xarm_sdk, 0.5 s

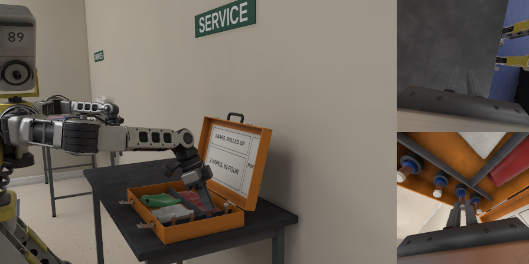R 524 -482 70, 29 -24 -92, 64 77 0, 12. L 426 226 107, 1 -37 -93, -100 3 -2, 19. Base. Camera 64 -1391 450, 42 89 -16, 90 -43 -3
right.set_servo_cartesian([524.3, -481.9, 69.9, 179.9, 22.3, 140.3])
right.set_gripper_position(93)
left.set_servo_cartesian([425.8, 225.7, 106.6, -178.7, -21.6, -92.0])
left.set_gripper_position(145)
base.move(0.0, 0.0, 0.0)

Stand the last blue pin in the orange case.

right.set_servo_cartesian([524.2, -482.1, 61.2, 179.9, 22.3, 140.3])
right.set_gripper_position(2)
base.move(0.2, 0.0, 0.0)
